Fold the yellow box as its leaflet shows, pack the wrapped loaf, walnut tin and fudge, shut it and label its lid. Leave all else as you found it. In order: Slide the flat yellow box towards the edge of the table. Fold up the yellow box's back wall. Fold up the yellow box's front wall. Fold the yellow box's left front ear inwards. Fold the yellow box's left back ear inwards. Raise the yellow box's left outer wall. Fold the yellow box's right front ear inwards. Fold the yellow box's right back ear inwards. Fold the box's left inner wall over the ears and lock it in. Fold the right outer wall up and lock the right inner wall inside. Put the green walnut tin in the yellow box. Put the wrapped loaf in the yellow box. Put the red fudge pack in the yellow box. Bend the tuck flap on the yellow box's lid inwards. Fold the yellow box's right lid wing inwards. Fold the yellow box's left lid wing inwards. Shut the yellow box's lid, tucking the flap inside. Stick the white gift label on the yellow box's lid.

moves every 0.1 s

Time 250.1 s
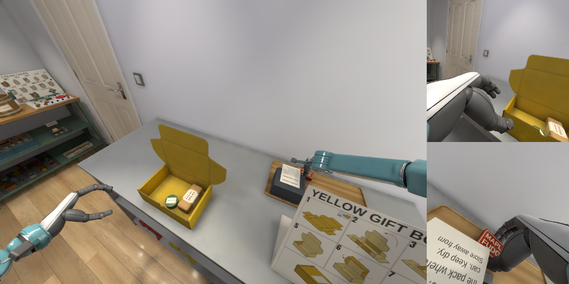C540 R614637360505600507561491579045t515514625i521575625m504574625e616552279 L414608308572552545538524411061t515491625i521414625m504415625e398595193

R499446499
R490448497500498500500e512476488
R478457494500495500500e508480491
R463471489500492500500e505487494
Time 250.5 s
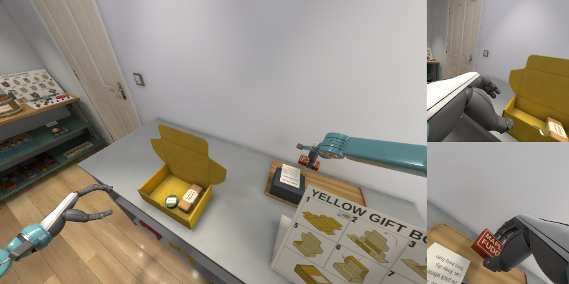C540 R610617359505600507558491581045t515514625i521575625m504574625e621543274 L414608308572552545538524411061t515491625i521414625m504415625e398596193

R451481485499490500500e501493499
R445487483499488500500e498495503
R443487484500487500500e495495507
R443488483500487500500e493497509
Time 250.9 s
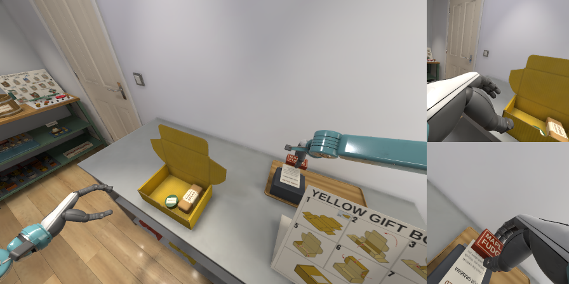C540 R588610353504600508544491589045t515514625i521575625m504574625e621540274 L414608308572552545538524411061t515491625i521414625m504415625e398595193

R443488483500487500500e492496511
R443488483500487501500e488493515
R443490482499488501500
R445491479499488500500
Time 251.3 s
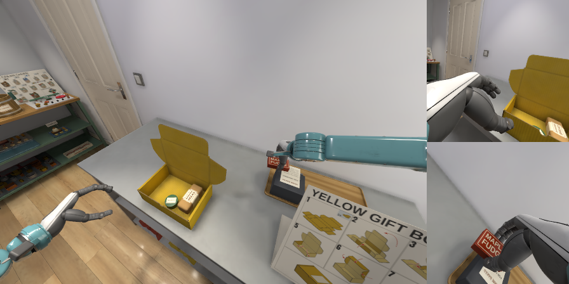C540 R564605345502600509527491596045t515514625i521575625m504574625e616538280 L414608308572552545538524411061t515491625i521414625m504415625e398595193

R447493476500487500500
R449496473500487500500
R451499469499487500500e480499518
R453502464499487500500e479499518
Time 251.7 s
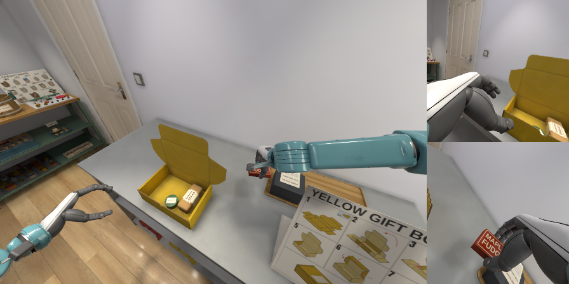C540 R542603334501600509509491599045t515514625i521575625m504574625e608538288 L414608308572552545538524411061t515491625i521414625m504415625e398595193

R455504461500487500500e477503518
R457507460500488500500e473508519
R457507461500488501500e467507520
R456508468499487501500
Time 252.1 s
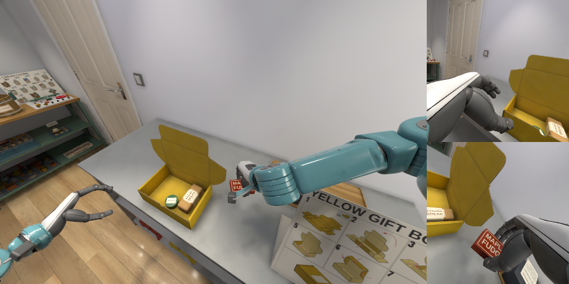C540 R523606318499600509491491599045t515514625i521575625m504574625e596541296 L414608308572552545538524411061t515491625i521414625m504415625e398596193

R455508477499487500500t501512498i499494499
R455508489500487500500
R454508500500488500500e464505512
R453509513500488500500e466500510
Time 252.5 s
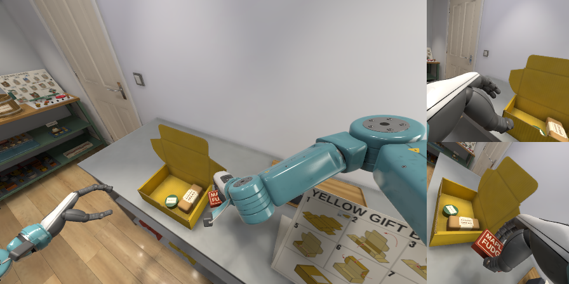C540 R504609312498600508472491596045t516515624i521575625m504574625e580544303 L414608308572552545538524411061t515491625i521414625m504415625e398595193

R452509524500487500500
R452509531500487501500
R452509535500487501500
R452509536500487501500e466504502
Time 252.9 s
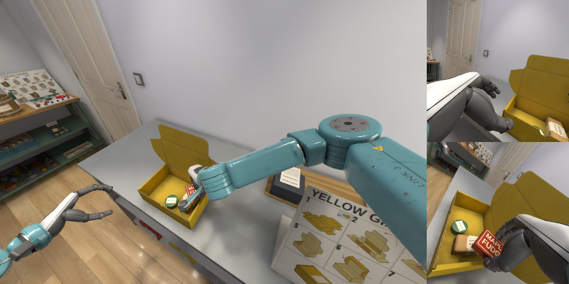C540 R483613324497600507455492589045t516515624i521575625m504574625e566546305 L414608308572552545538524411061t515491625i521414625m504415625e398595193

R452509536500487501500e462503501
R452509536501487501500e461505498
R455511535501488501500
R464517529501491501500e465522492
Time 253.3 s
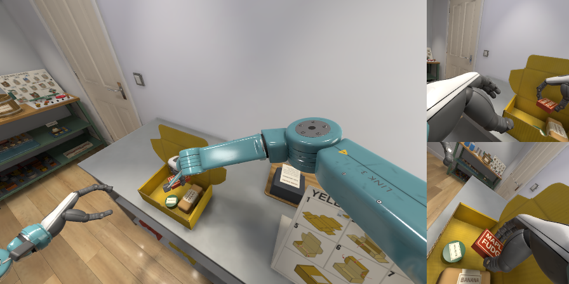C540 R463618338495600506439492579045t516515624i521575625m504574625e549548305 L414608308572552545538524411061t515491625i521414625m504415625e398596193

R475526521501493501500e474534490
R487535512e485543487
R496541505e492547485
R501541502e495543484
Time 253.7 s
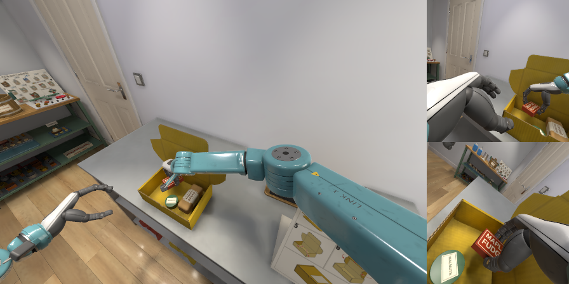C540 R456631344494600506435491575045t516515624i521575625m504574625e541564299 L414608308572552545538524411061t515491625i521414625m504415625e398596193

R502535501e495535484
R502525501e495524487
R501517500500500500500t499512498e496515491
R501509500
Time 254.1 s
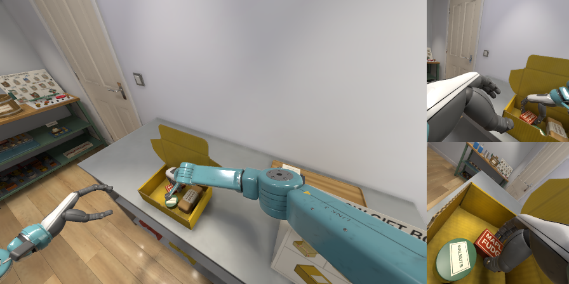C540 R456642344494600506435491575045t516515624i521575625m504574625e539575294 L414608308572552545538524411061t515491625i521414625m504415625e398596193

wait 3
Rt500506500i500497500m500498500
Rt501500500i500499500m500499500
Rt500499500i500501500m500501500
Rt500499500i500502500m500502500
Rt500499500i500502500m500503500
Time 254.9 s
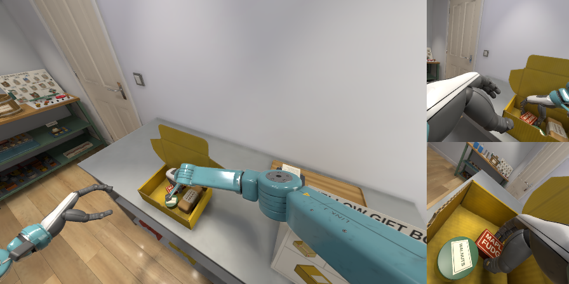C540 R456643344494600506435491575050t515512624i521577625m504577626e539576294 L414608308572552545538524411061t515491625i521414625m504415625e398595193

Rt500498500i500503500m500503500
Rt500494500i500508500m500508500
Rt500495500
Rt500498500
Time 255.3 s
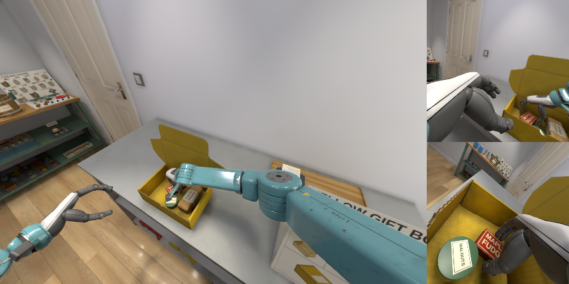C540 R456643344494600506435491575062t515507624i521584625m504584626e539576294 L414608308572552545538524411061t515491625i521414625m504415625e398595193

hold
R500492500t500501500
R500479499
R501464496
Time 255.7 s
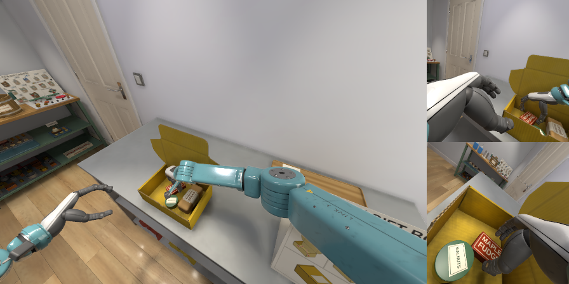C540 R456637344494600507435491575062t515508624i521585625m504585626e540574295 L414608308572552545538524411061t515491625i521414625m504415625e398595193

R502454491
R503450485e518478514
R504450479499501499500e517477512
R505451476499502499500e512478510
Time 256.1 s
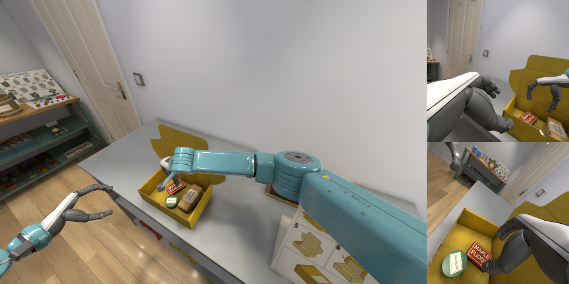C540 R458616337495600506435492576062t515508624i521585625m504585626e547566300 L414608308572552545538524411061t515491625i521414625m504415625e398596193

R504451474499502499500e509478508
R504462479
R502482489
R500496497
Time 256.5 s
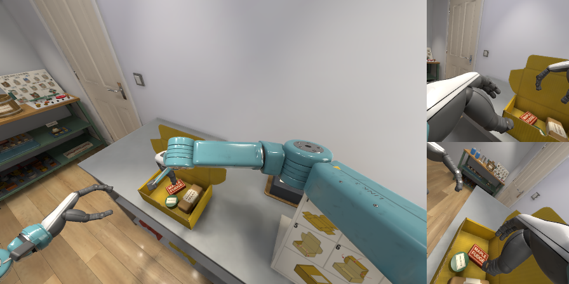C540 R459604330495600506436492577062t515508624i521585625m504585626e551560303 L414608308572552545538524411061t515491625i521414625m504415625e398596193

hold
R500500500
B500501499
B499506496
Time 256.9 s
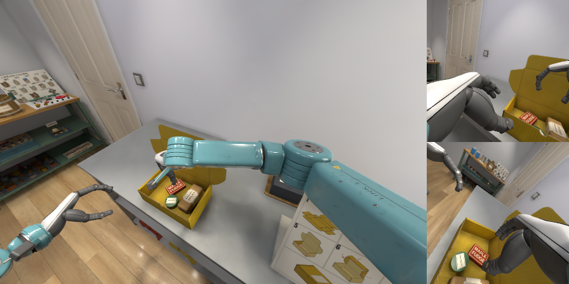C540 R459604330495600506436492577062t515508624i521585625m504585626e550560303 L414608308572552545538524411061t515491625i521414625m504415625e398596193

B497514489
B496524481
B494534473
B493542465
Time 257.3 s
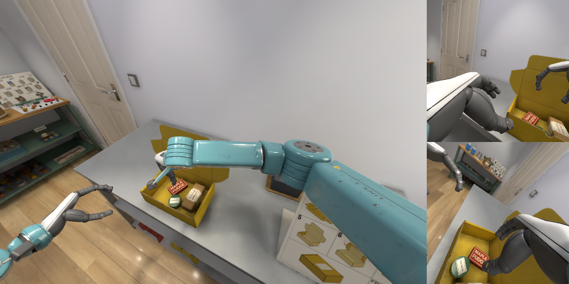C540 R459604330495600506436492577062t515508624i521585625m504585626e551560304 L414608308572552545538524411061t515491625i521414625m504415625e400596192

B492549459
B492555455
B491561451
B491564448
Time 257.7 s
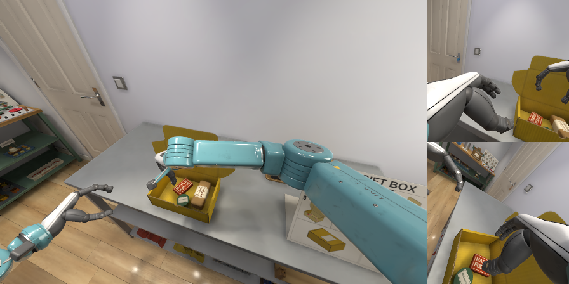C540 R459604330495600506436492577062t515508624i521585625m504585626e552560305 L414608308572552545538524411061t515491625i521414625m504415625e402596192

B491566446
B491566446
B491564447
B491561449
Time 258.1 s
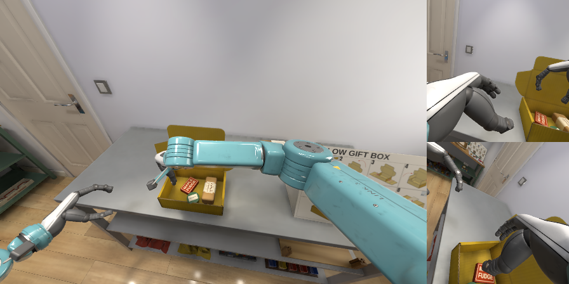C540 R459604330495600506436493577062t515508624i521585625m504585626e552560305 L414608308572552545538524411061t515491625i521414625m504415625e402596192

B491557453
B492552458
B493545463
B494537469
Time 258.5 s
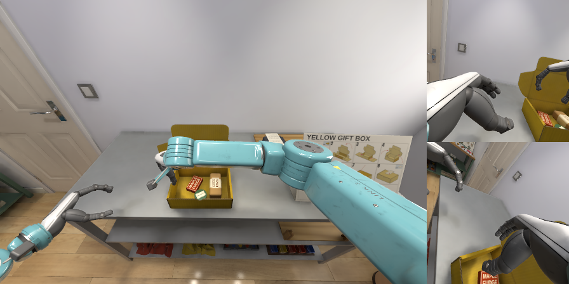C540 R459604330495600506436493577062t515508624i521585625m504585626e552560304 L414608308573552545538524411061t515491625i521414625m504415625e401596193

B496528477
B497518485
B498508493
hold
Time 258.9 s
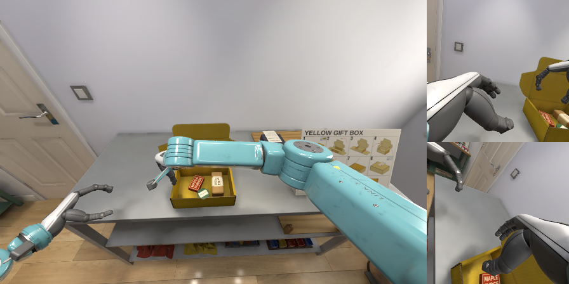C540 R459604330495600506436493577062t515508624i521585625m504585626e551560303 L414608308573552545538524411061t515491625i521414625m504415625e398596193

hold
hold
hold
hold
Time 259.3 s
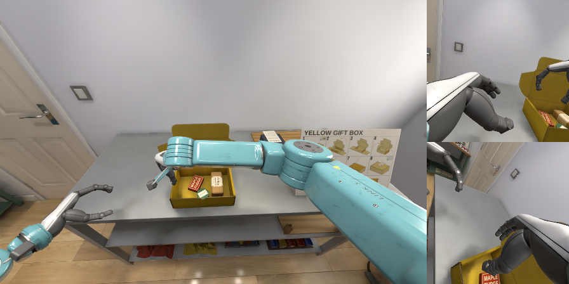C540 R459604330495600506436493577062t515508624i521585625m504585626e551560303 L414608308572552545538524411061t515491625i521414625m504415625e398596193

hold
R518481504496508511500t500502500i500499500m500499500 L510490521497504500500t500499500i500501500m500501500
R535463507493516522500t500506500i500495500m500495500 L519480542495508500500t500495500i500505500m500505500
R545454510491520527500t500505500 L523474553493509501500
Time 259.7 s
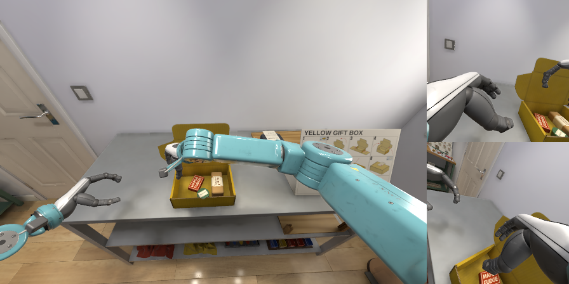C540 R467594331476597502450486586056t515512624i521582625m504582626e561561303 L420603318576554537531520407056t515489625i521417625m504417626e391595203

R544455510490520527500t500504500i500498500m500498499 L523474553493509500500i500505500m500505500e476494570
R538455513491519526500t501511499i500494499m500496499 L522474551493509500500t500496500i500505500m500505500e486493572
R529458519492517523500t500501500i500499500m500499500 L523474551494509500500t500496500i500505500m500505500e495492573
R516461531494514518500 L523474552494508501500t500496500i500505500m500505500e503489574
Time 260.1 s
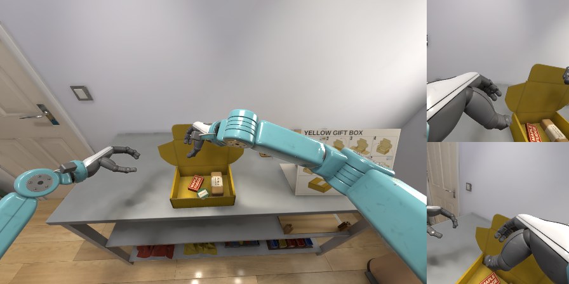C540 R481575338444583501480485597047t515517624i521578625m504579625e580564299 L430593339579557521518511402045t515484625i521423625m504424626e384592234

R503464542495511514500 L523475553493508500500t500496500i500505500m500505500
R495467548496508512500e486486508 L524477551493509500500t500496500i500505500m500505500
R494472551497507510500t500499500e482485509 L527481547494509500500t500496500i500505500m500506500
R496482554499505507500e479487508 L534495535497506500500t500495500i500505500m500506500
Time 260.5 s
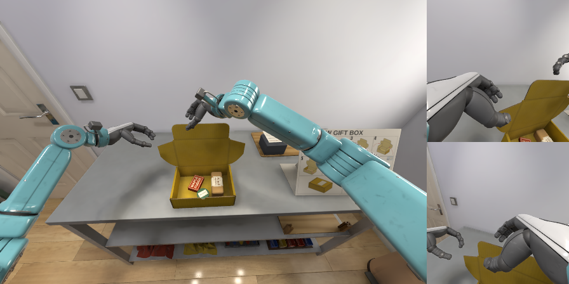C540 R479562359431573504494489599050t515514624i521579625m504579625e576559302 L440584359581558506506501400034t515480625i521430625m504430626e391585263

R496495556500503503500e475488507 L540511521498503500500t500495500i500505500m500506500
R496506552 L541521510t500495500i500505500m500506500
R497516543 L538525504t500495500i500505500m500506500
R499530524 L534525502t500495500i500505500m500506500
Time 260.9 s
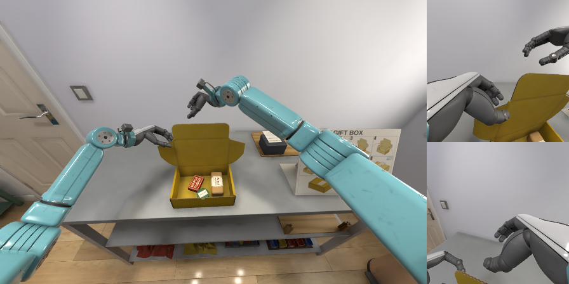C540 R478565378430571505496489599051t515514624i521579625m504579625e565555304 L457593363581559503504500400022t515474625i521436625m504438626e401588270

R500538506 L529521501t500495500i500505500m500506500
R500529498 L518512500t500495500i500505500m500506500
Lt500495500i500506500m500506500
R499502500500500500500 Lt500494500i500506500m500506500
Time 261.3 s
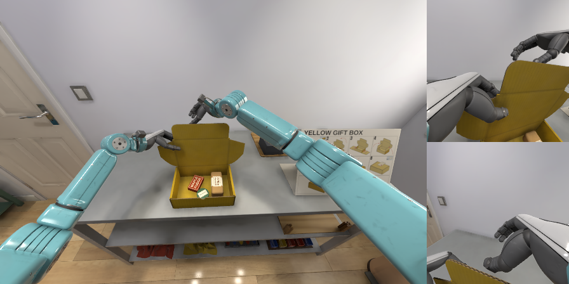C540 R478574379430572506496488599051t515514624i521579625m504579625e565561303 L463597363581559504505500400009t515468625i521442626m504445626e405591270

Lt500494500i500506500m500505500
Lt500494500i500506500
Lt500494500
Lt501489496i499507497m501505497
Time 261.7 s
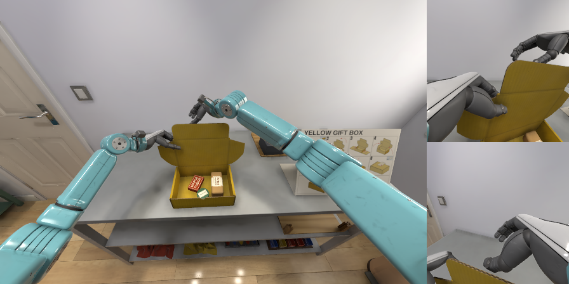C540 R478575379430572505496488599051t515514624i521579625m504579625e564561303 L463597363581559504505500400000t515463625i521448626m504448626e405591270

Lt502479491i498513493m501509495
Lt503470485i498519490m501512493
L500500500t503471486i499518491
L500504500i499518491m501512494
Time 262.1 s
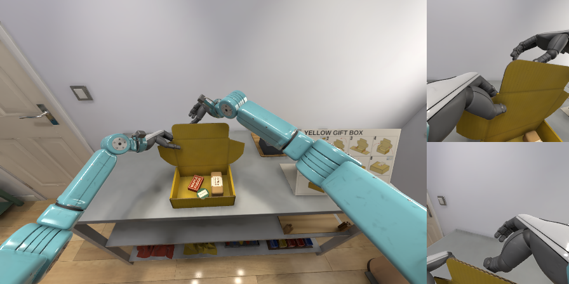C540 R478575379430572505496488599051t515514624i521579625m504579625e564561303 L463597363581559504505500400000t515461624i520449625m505449625e405591270

L500507500
L500511500m499513493
L500513500
L501513500499501501500
